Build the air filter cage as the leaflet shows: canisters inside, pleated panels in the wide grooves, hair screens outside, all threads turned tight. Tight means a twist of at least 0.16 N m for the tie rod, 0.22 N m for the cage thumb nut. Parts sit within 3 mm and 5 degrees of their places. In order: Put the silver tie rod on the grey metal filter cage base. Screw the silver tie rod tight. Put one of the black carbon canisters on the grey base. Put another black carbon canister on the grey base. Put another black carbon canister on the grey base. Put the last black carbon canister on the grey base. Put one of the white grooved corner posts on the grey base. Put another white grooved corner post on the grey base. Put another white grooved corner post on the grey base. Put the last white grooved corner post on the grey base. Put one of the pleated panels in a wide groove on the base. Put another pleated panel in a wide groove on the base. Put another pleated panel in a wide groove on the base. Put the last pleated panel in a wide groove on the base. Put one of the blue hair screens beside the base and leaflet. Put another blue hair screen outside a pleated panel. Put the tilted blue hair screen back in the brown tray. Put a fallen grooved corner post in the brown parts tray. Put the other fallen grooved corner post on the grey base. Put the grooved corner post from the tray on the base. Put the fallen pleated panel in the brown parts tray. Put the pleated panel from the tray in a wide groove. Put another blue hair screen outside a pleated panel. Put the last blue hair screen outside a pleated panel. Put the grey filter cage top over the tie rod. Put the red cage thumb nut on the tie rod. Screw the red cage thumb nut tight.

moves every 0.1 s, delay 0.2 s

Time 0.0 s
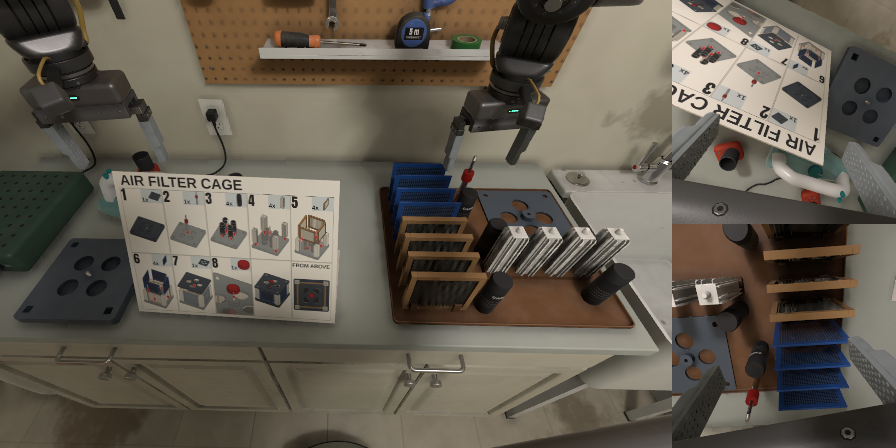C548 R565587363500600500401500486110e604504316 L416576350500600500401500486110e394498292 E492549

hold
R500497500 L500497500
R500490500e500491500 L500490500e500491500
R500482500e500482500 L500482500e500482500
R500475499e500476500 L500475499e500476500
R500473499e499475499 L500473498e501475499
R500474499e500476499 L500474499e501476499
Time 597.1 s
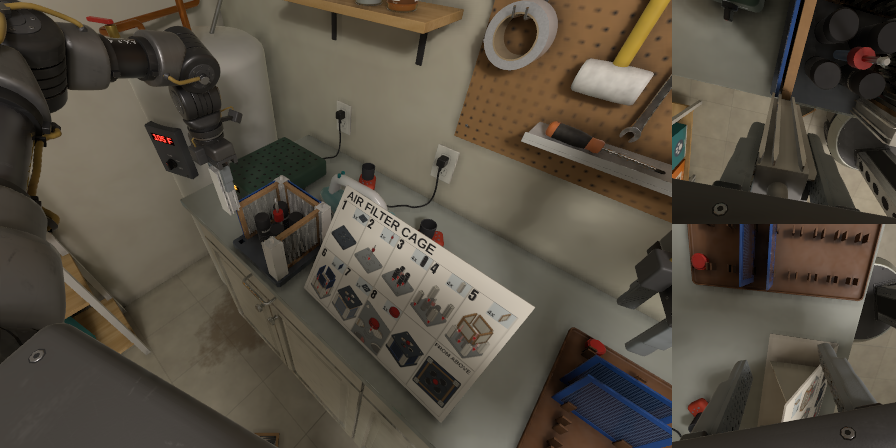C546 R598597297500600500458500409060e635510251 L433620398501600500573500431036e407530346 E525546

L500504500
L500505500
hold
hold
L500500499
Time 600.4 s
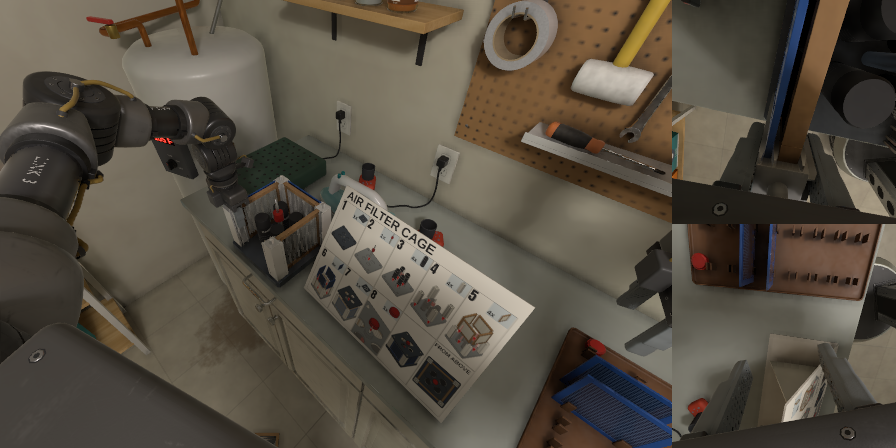C546 R598597297500600500458500409060e635510251 L433652399500600499572500431036e410552350 E525546

hold
hold
hold
L500501501
hold
hold
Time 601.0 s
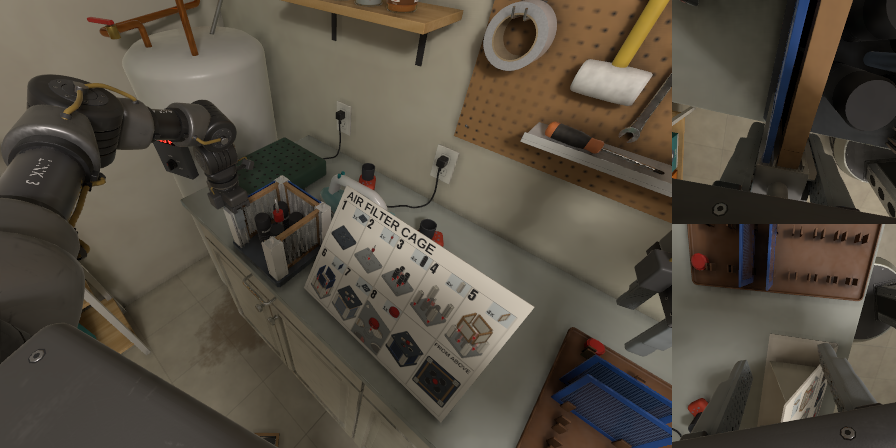C546 R598598297500600501458500409060e635510251 L433652399500600500572500431036e410553350 E525546

hold
L500500500
hold
hold
hold
L500500500500500500516
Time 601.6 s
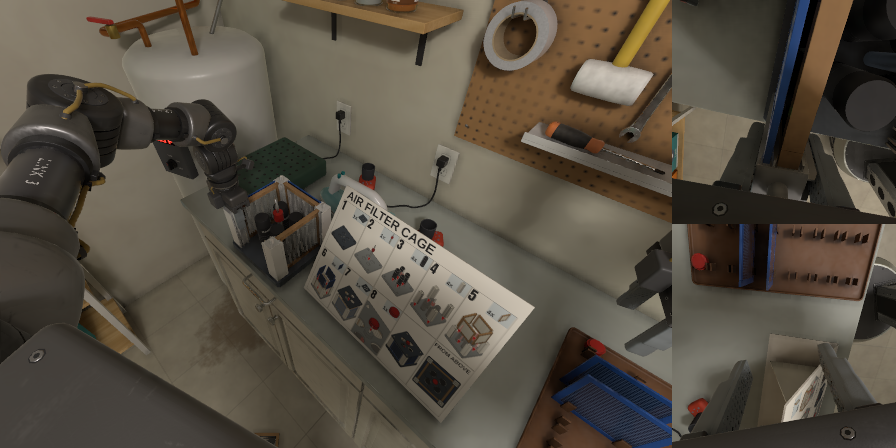C546 R598597297500600500458500409060e635510251 L433652399500600499572500431036e410553350 E525546

hold
hold
hold
hold
L500493500
L500483499501500500500
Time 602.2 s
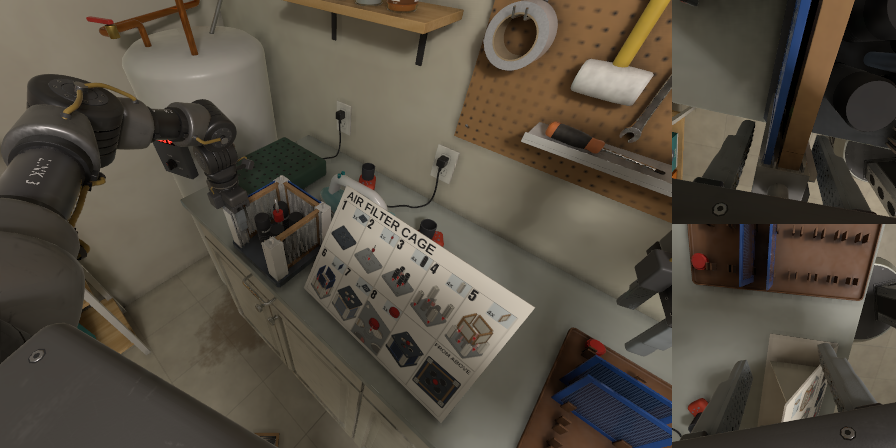C546 R598597297500600500458500409060e635510251 L433652399500600499572500431052e411553350 E525546

L500471499
L499462499
L500456500
L501455500
L503455498
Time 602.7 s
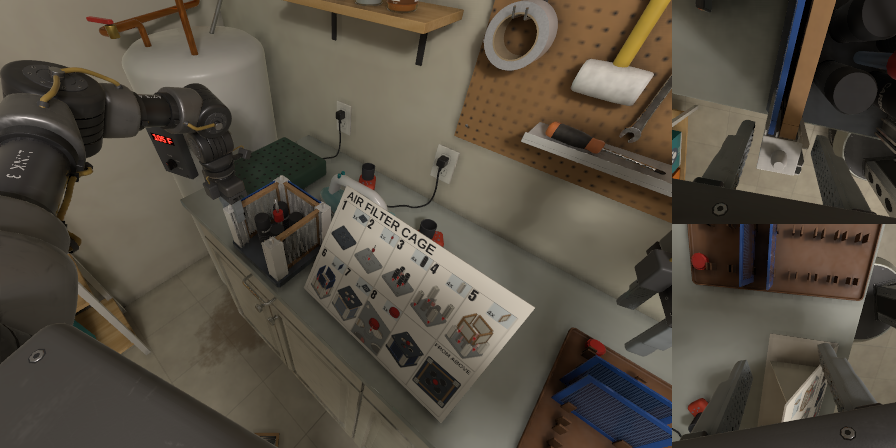C546 R598597297500600500458500409060e635510251 L433640398500600501572500431052e407544348 E525546

L508454495
L516453491499498500500e504470496
L525451486499494500518e508464495
L534453481500486500500e512462495
L541459476500476500500e515464495
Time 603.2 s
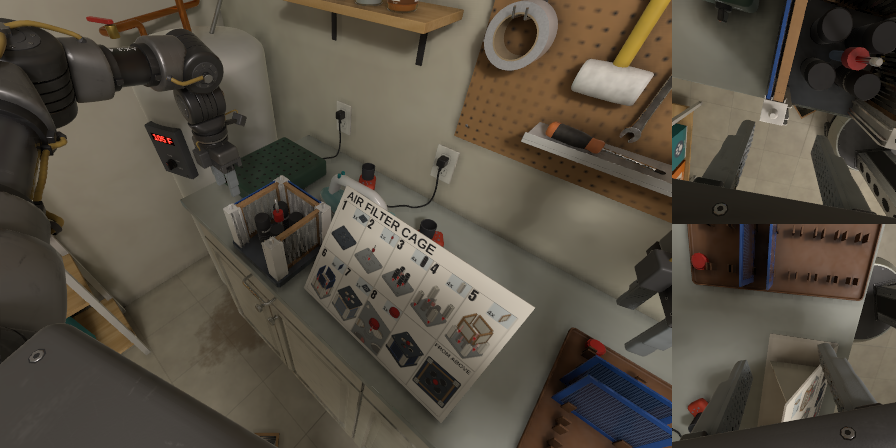C546 R598597297500600500458500409060e635510251 L438616396500600500574500432052e407530345 E525546

L546469473499468500500e520469497
R500500500500500500510 L550478472499466500500e523477500
R496501505 L552487471499465500500e526485503
R491501513 L553495470500465500500e529487503
R486500519 L554499470500465500500e533489504
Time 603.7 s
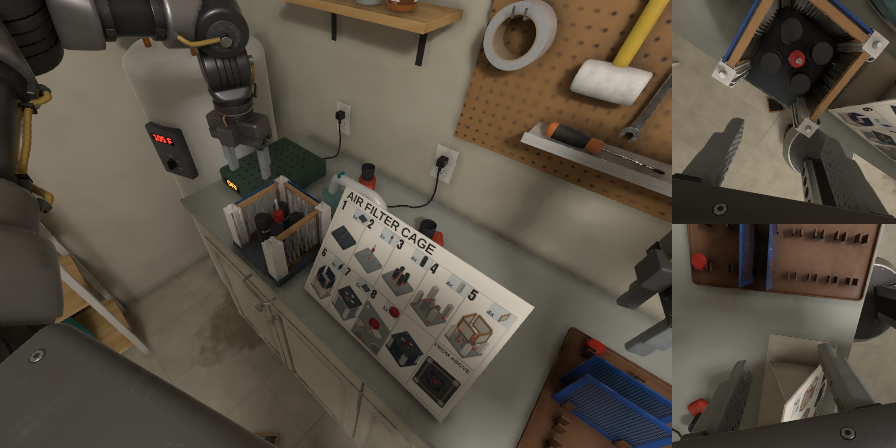C546 R598598297500600500458500409060e634510252 L460599384500600501596500474070e416516345 E525546

R484500521 L555500470499465499500e535493505
R483500522 L555500470499465499500e537497506
R483500522 L555501469500465499500e541494503
R483500522 L554500469500465500500e544492500
R484500521 L554500469500465500500e545497500
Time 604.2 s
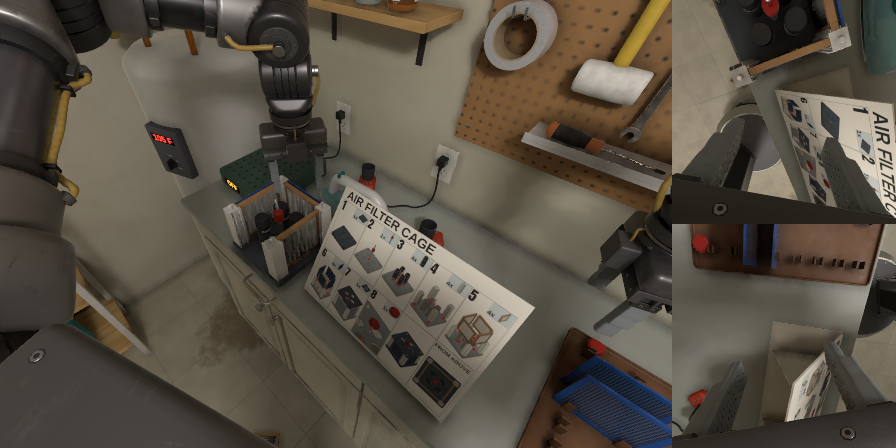C546 R591598307500600500458500409070e626510262 L488598368500600500594500535070e435512346 E525546

R484500521500500500500 L553500469499465499500e545502500
R484500522 L550500471499465499500e543502498
R484500521 L541500477500469500500e538496494
R486500518 L528500484500477500500e528495493
R490500512 L516500491500486499500e515497495
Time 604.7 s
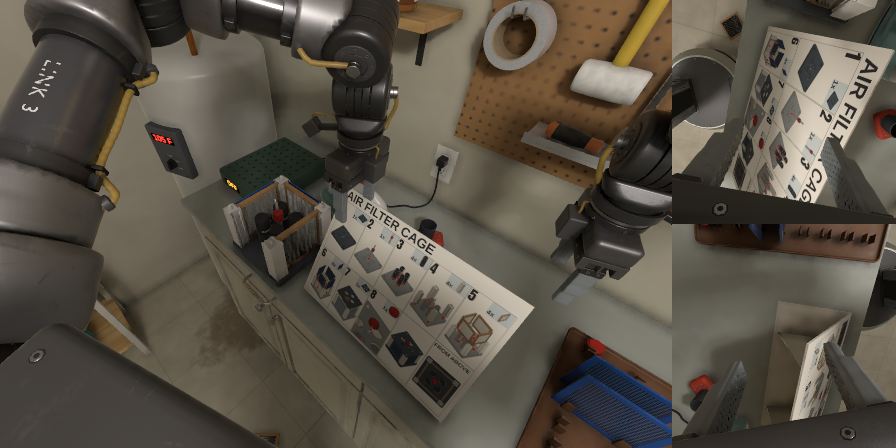C546 R582598318500600500458500409070e616510272 L514598353500600500557500582070e457510345 E525546

R495500505 L506500496e505500499
hold
L500500500500500500500
L500500500
hold
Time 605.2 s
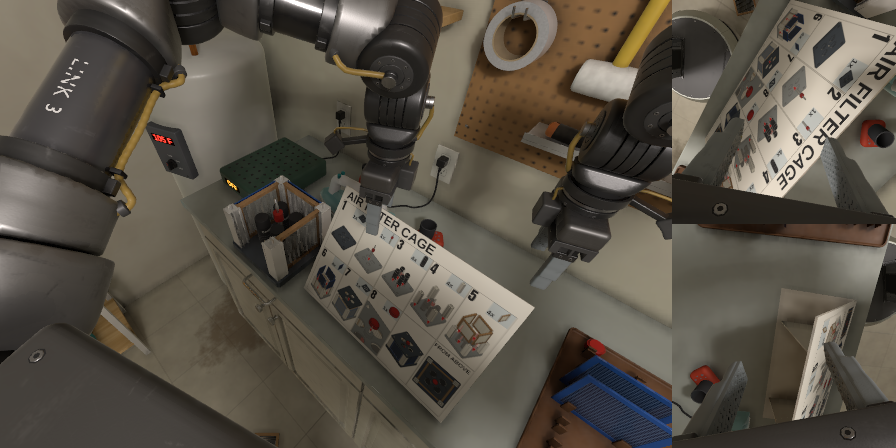C546 R579598323500600500458500409070e614511274 L520599349500600500542500591070e462510344 E525546

hold
B500500496
B500500486
B500500472
R502500499500501500500 L502500499 B500500459
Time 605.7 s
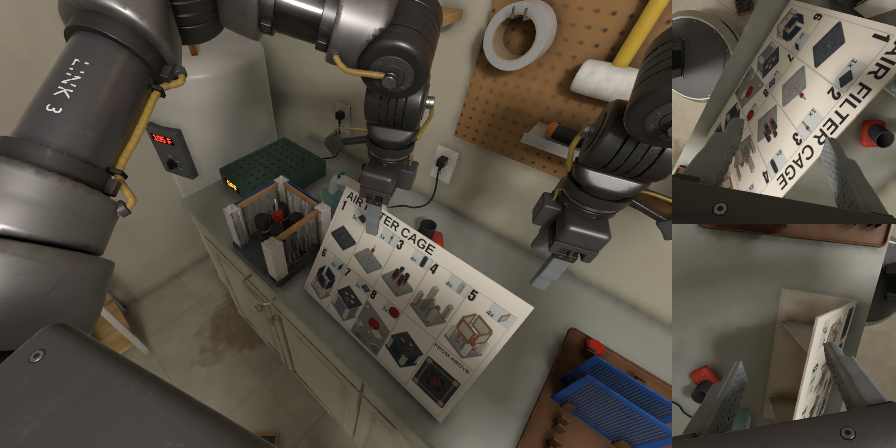C546 R579598322500600500458500409070e614511273 L520598349500600500542500591070e463510344 E525546

L504500498 B500500447
R503500498 B500500437
R502500498 B500500431
L501499499 B500500428
L500499499 B500500427
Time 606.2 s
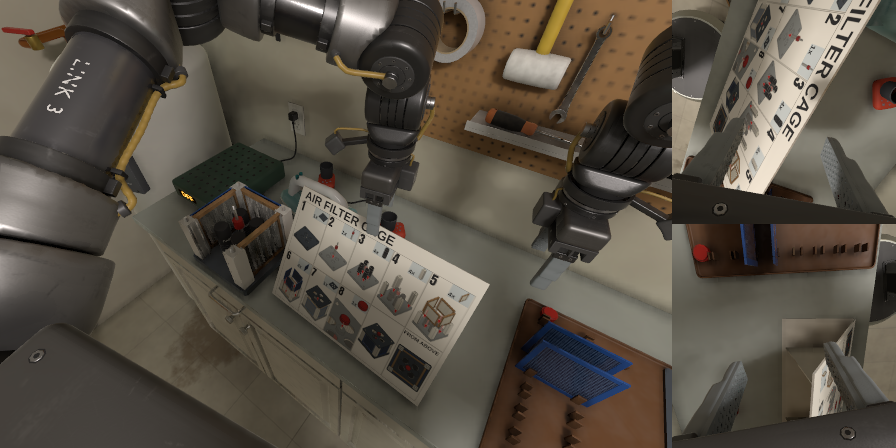C546 R579598322500600500458500409070e615511271 L521599349500600500542500591070e465510345 E525546

B500500427
B500500432
B500500438
B500500448
L498500500 B500500458
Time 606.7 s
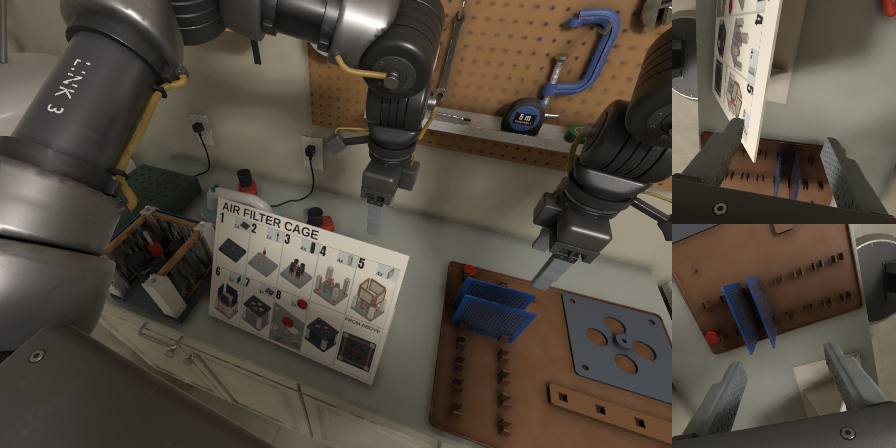C546 R579598322500600500458500409070e615511272 L521598349500600500542500591070e465510345 E525546

B500500471
L497500501 B500500486
R497500502 L497500501 B497500497
L497500501 B490500501
B480500501
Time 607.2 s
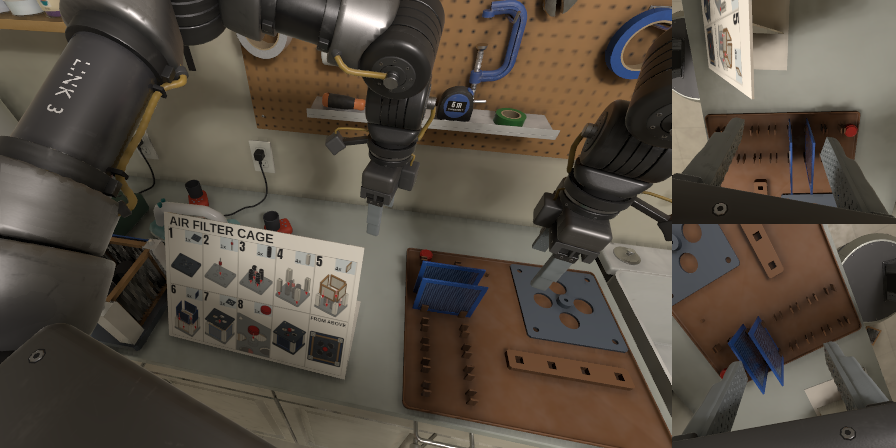C546 R579598322500600500458500409070e613511274 L520598349499600500542500591070e461510344 E525546

B469500501
B460500501
B452500500
B445500500
R499499499 B440500501
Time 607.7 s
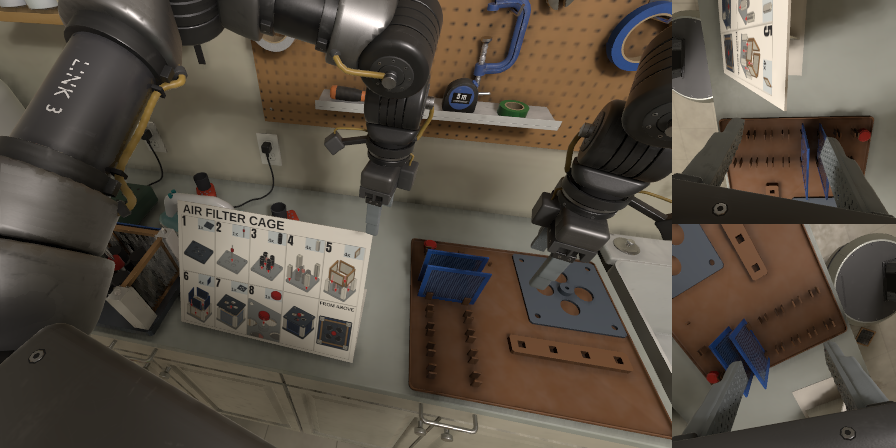C546 R579598323500600500458500409070e612511271 L520599349500600500542500591070e460510341 E525546

B436500501
B433500501
B432500500
B433500500
B436500501
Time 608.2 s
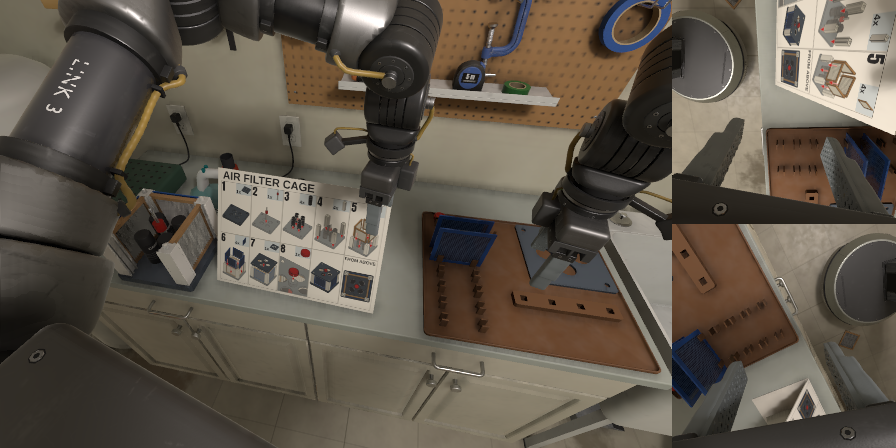C546 R579598322500600500458500409070e612511271 L520599349500600500542500591070e460510340 E525546

B439500501
B445500501
B452500500
B460500500
B469500500
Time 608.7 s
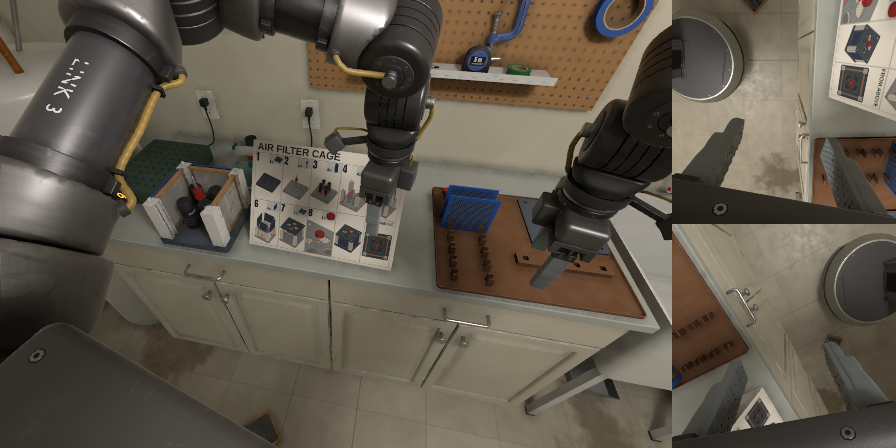C546 R579598323500600500458500409070e613511273 L520598350500600500542500591070e461510342 E525546

B479500500
B490500500
B497500503
B500500510
B501500520
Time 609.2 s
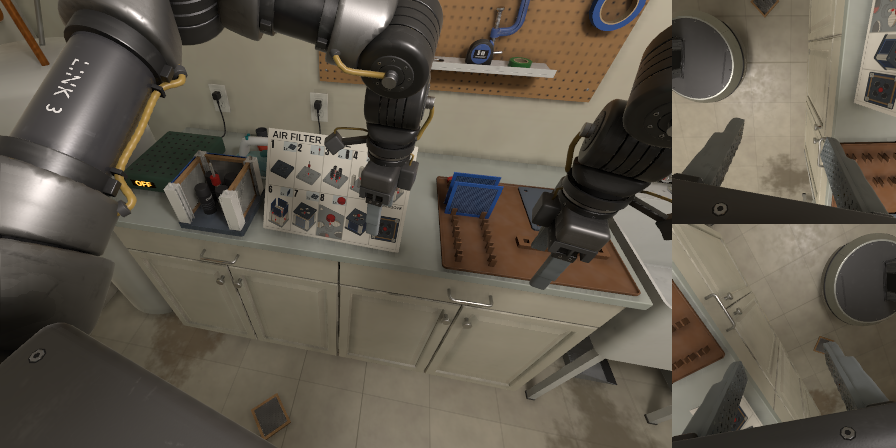C545 R579598323500600500458500409070e614511276 L520598350500600501542500591070e462510345 E525546

B501500530
R496498499 L496499499 B500500540
R496499500500499499500 B500500549
B500500556
B500500563
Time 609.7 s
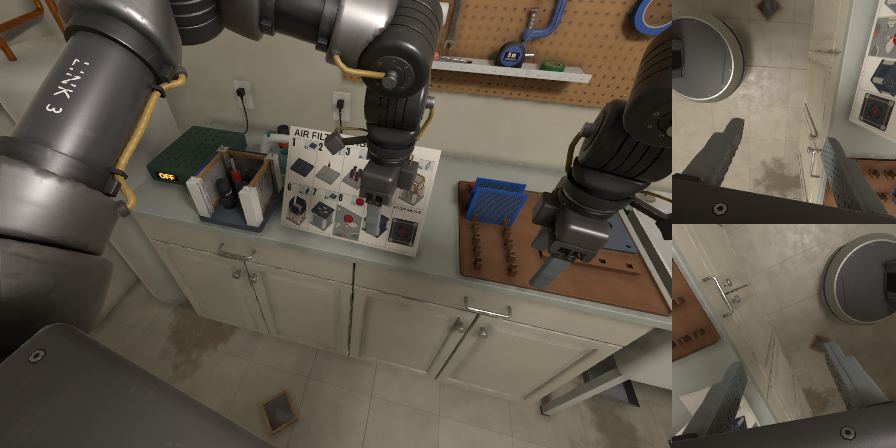C546 R579598323500600500458500409070e612511277 L520598350500600500542500591070e459510344 E525546

B500500569
B500500573
R499499499 L498499499 B500500577
B500500578
B500500580
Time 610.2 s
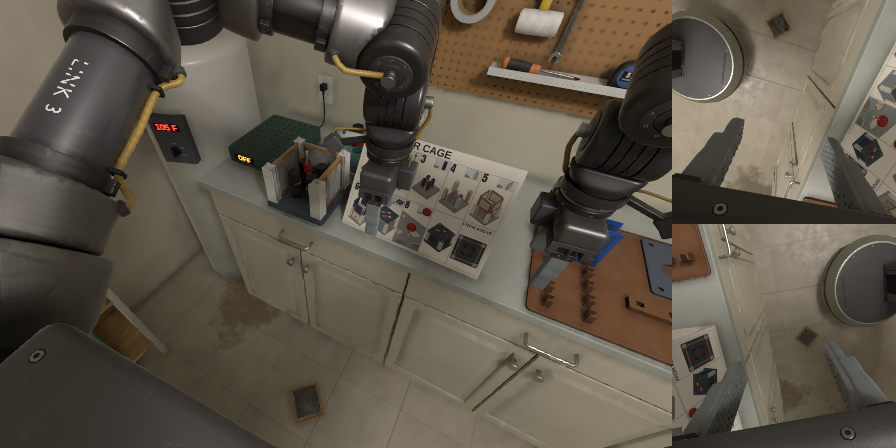C546 R579598323501600500458500409070e611511278 L520599349500600500542500591070e457510343 E525546

B500500580
B500500577
B500500574
B500500571
B500500566
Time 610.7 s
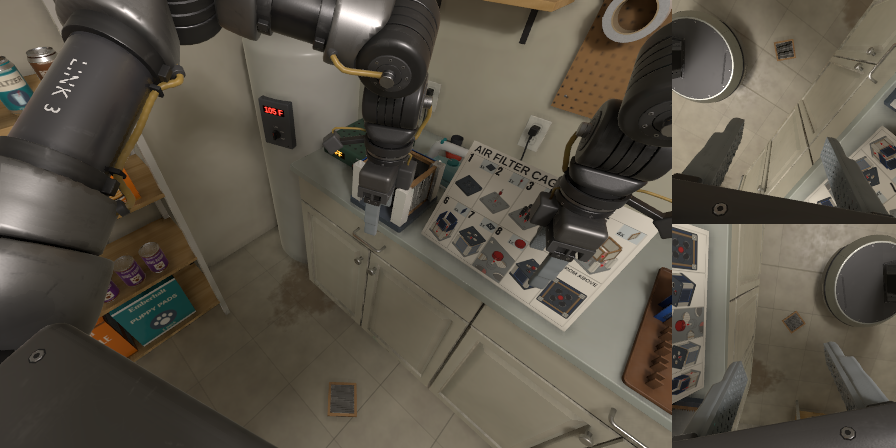C546 R579598323501600500458500409070e611510278 L520599350500600500542500591070e458510343 E525546

L500500499 B500500558
L501500499 B500500551
B500500544
B500500534
R502500498 L502499499 B500500524
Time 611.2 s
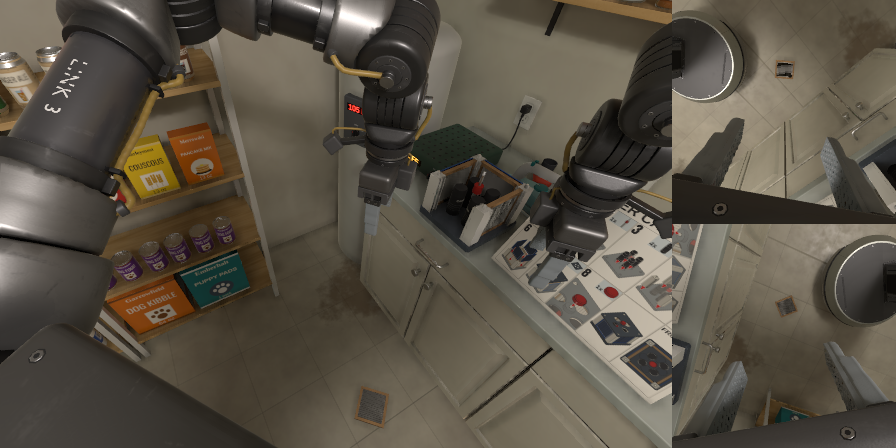C546 R579598323501600500458500409070e612510276 L520599349500600500542500591070e460510343 E525546

B500500514
L502500499
hold
hold
hold
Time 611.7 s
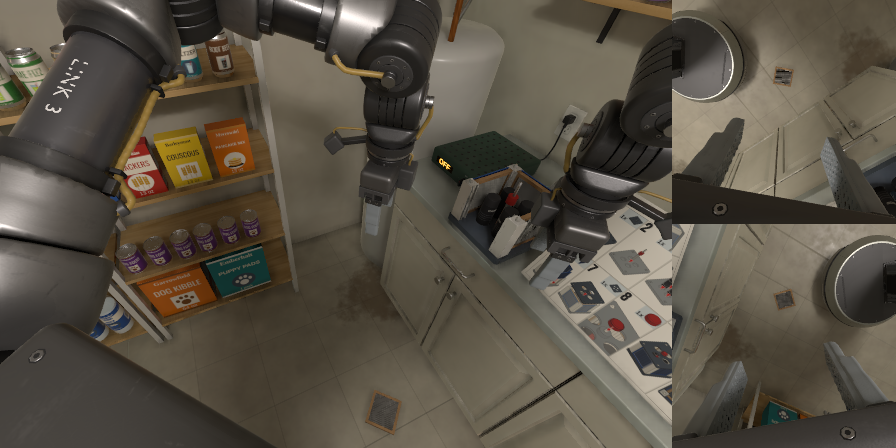C546 R579598323501600500458500409070e613511275 L520599349500600500542500591070e462510344 E525546

hold
hold
R500501500 L500501500
R500503500e500504500 L500503500e500504500
R500507500e500507500 L500507500e500507500
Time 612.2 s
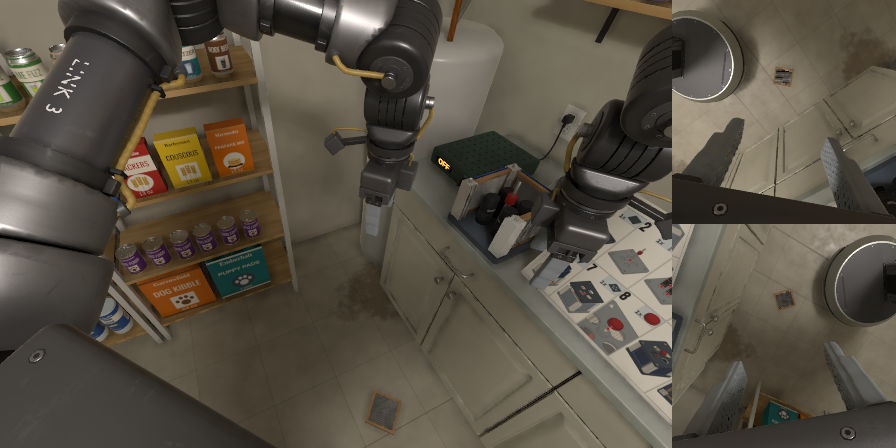C546 R579598323501600500458500409070e613511275 L520599349500600500542500591070e462510344 E525546

R500511500e500511500 L500511500e500511500
R500514500e500514500 L500514500e500514500
R500517500e500518499 L500517500e500518500
R500520500e500520499 L500520500e500520500
R500523500e500522500 L500523500e500522500
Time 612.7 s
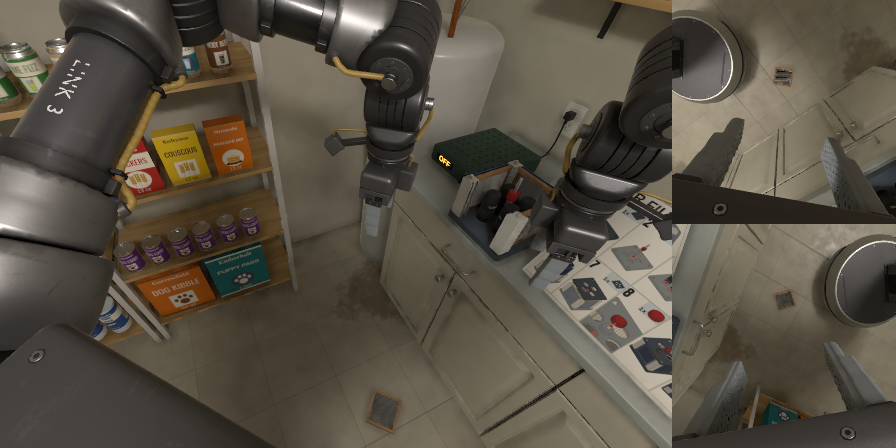C546 R579598323501600500458500409070e613512275 L520599349500600500542500591070e462511344 E525546

R500526499e501524501 L500526499e500524501
R500526499e501525501 L500526499e500525502
R500524500e501524501 L500524500e500524501
R500522500e500522500 L500521500e500522500
R500521500e500522500 L500521500e500521500
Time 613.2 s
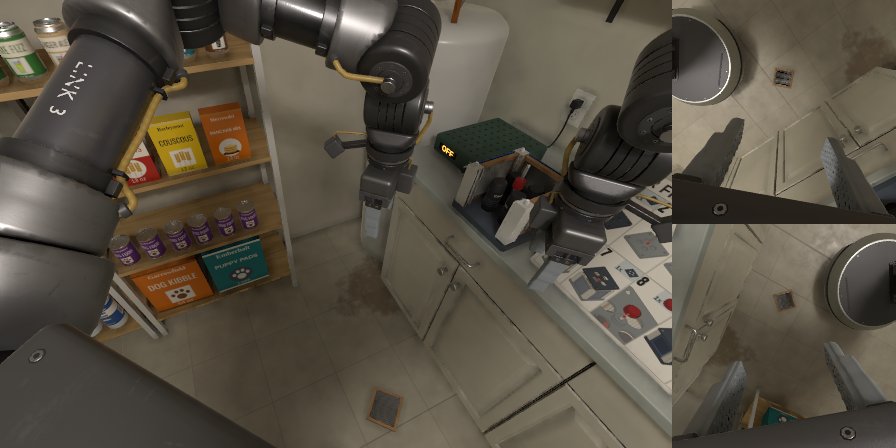C546 R579600323501600500458500409070e614513275 L520600349500600500542500591070e462512345 E525546

R500521499e500521500 L500521499e500521500
R500520500e500520500 L500520500e500520500
R500521500e500521500 L500521500e500521500
R500520500e500521500 L500521500e500521500
R499520500e500520500 L500520500e500520500
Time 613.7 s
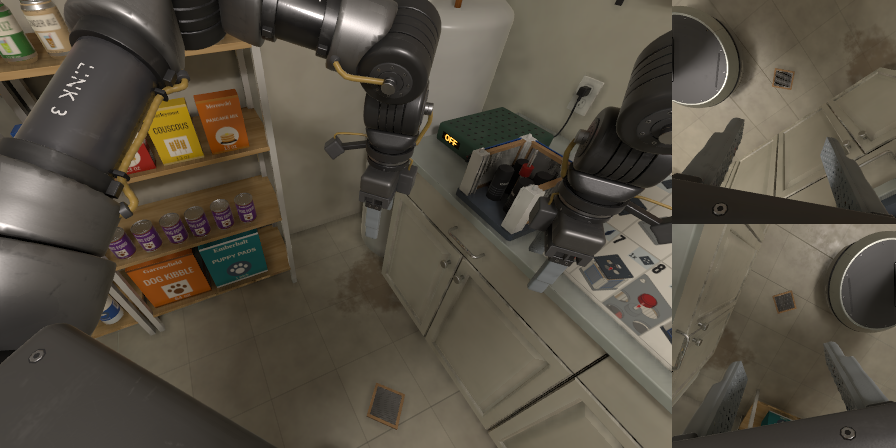C546 R579600323501600500458500409070e614513275 L520600349500600500542500591070e462512345 E525546

R500520500e500520500 L500519500e500520500
R500520499e500520500 L500519499e500520500
R500520499e500520500 L500520499e500520500
R500520500e500520500 L500521500e500520500
R500519500e499520500 L499519500e499520499
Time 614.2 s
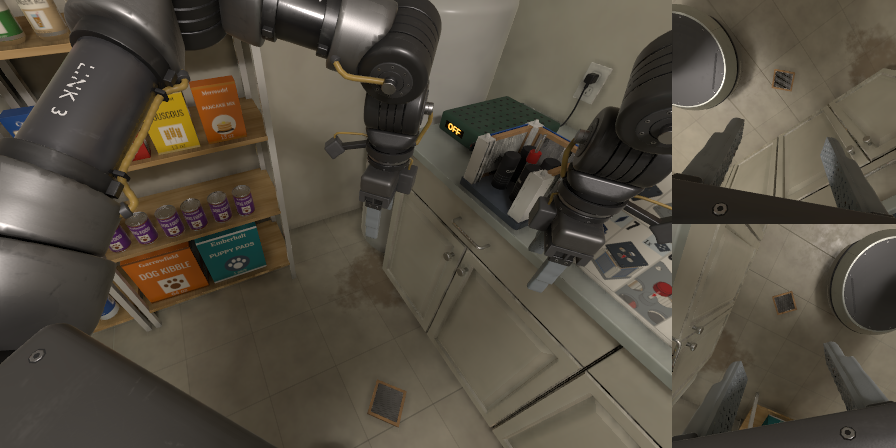C546 R579600323501600500458500409070e614513275 L520600349500600500542500591070e462512345 E525546

R500521500e500522500 L499521500e499522500
R500521500e500522500 L500521500e500522500
R500522500e500522500 L500522500e500522500
R500523500e500522500 L500523500e500522500
R500522500e500522500 L500522500e500522500
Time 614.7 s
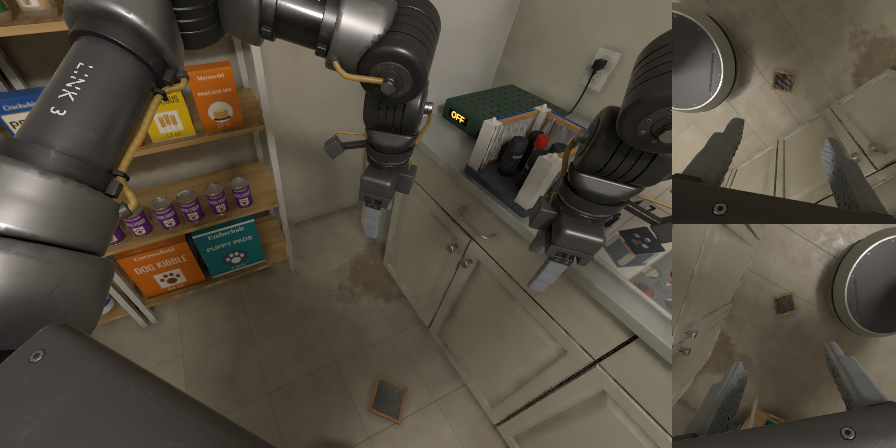C546 R579600323501600500458500409070e614513275 L520600349500600500542500591070e462512345 E525546

R500521500e500521500 L500521500e500522500
R499520500e500521500 L500520500e500521500
R500521499e500521500 L500521499e500521500
R500521499e500521500 L500520499e500520499
R500521500e500522500 L500521500e500521500
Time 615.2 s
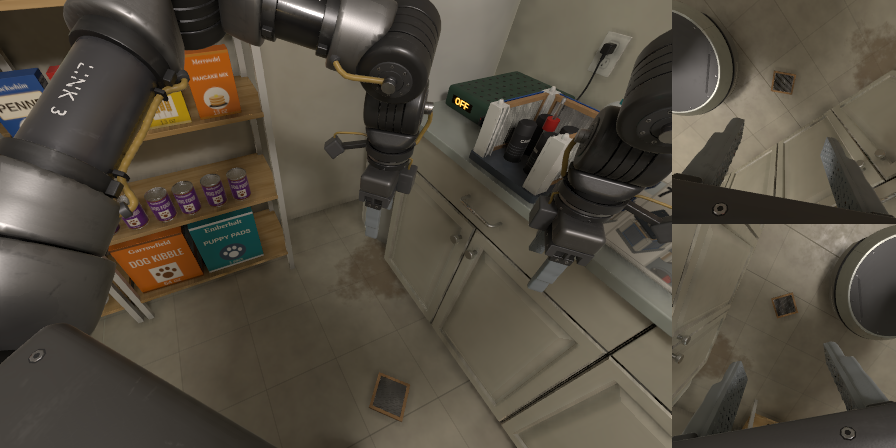C546 R579600323501600500458500409070e614513275 L520600349500600500542500591070e462512345 E525546

R500520500e500521500 L500521500e500521500
R500522500e500522500 L500522500e500522500
R500523500e500522500 L500522500e500522500
R500522500e500522500 L500522500e500522500
R500521500e500521500 L500522500e500522500
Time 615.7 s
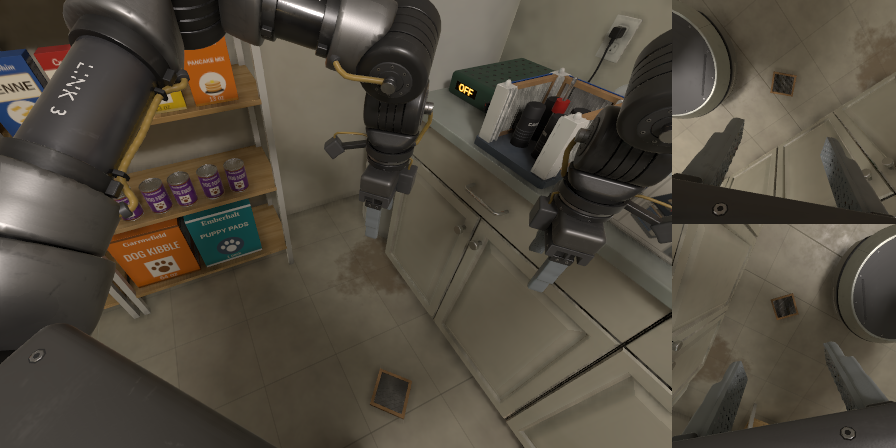C546 R579600323501600500458500409070e614513275 L520600349500600500542500591070e462512345 E525546

R500521500e500521500 L500521500e500521500
R500520500e500521500 L500520500e500521500
R500520500e500521500 L500520500e500521500
R500522499e500522500 L500522500e500522500
R500522499e500522500 L500522500e500522500
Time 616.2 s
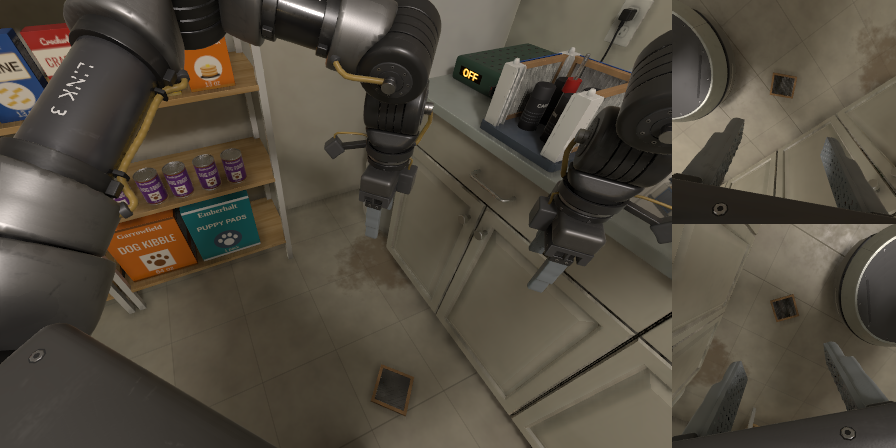C546 R579600323501600500458500409070e614513275 L520600349500600500542500591070e462512345 E525546

R500521500e500521500 L500521500e500521500
R500520500e500521500 L500520499e500521500
R499520500e499521500 L499520499e499521500
R500518500e499519499 L500518500e499519499
R500514500e499516498 L500514500e499516498
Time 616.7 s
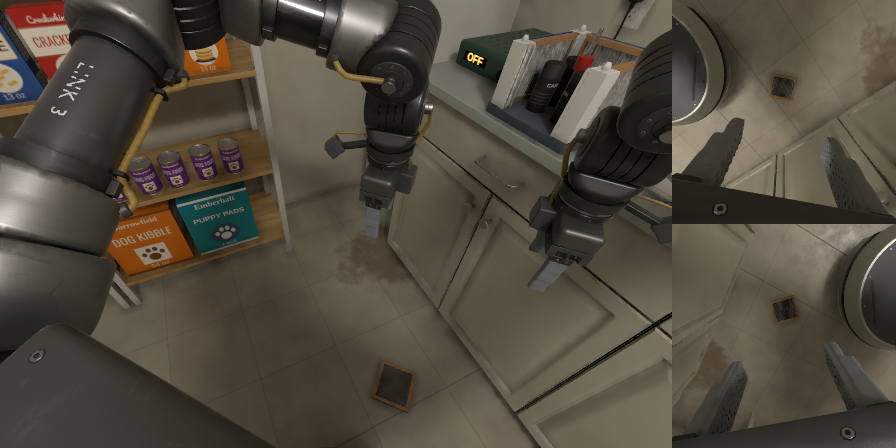C546 R579600323501600500458500409070e614513275 L520600349500600500542500591070e462512345 E525546

R500510500e499512499 L500510500e500512499
R500507500e500508500 L500507500e500508500
L500504500
hold
hold
